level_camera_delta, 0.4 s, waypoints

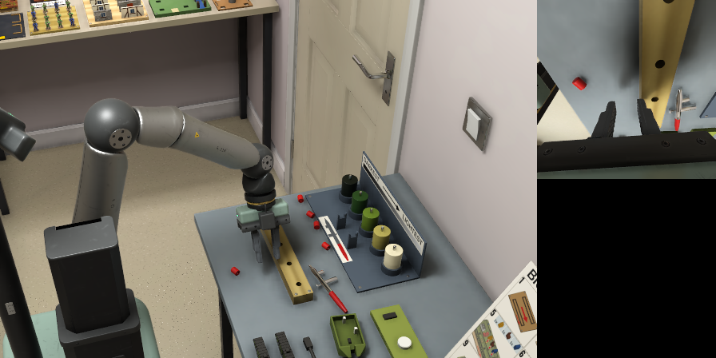R 8 1187 1174, 12 92 -37, 95 0 30, 30. Base. Camera 1241, 1 63 77, 100 -1 0

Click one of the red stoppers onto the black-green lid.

R439510499470461485500 B500500500
